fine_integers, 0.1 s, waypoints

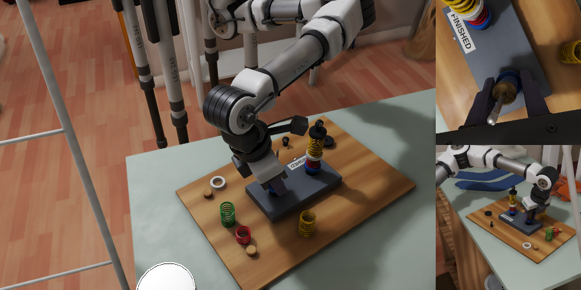R 691 -224 63, 10 35 -93, 96 -26 0, 31. Base. Camera 1026 -535 624, -61 35 -71, 56 83 -8
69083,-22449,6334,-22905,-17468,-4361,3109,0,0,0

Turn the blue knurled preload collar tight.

68965,-22475,6332,-26778,-12169,-5118,2467,36,-20,0
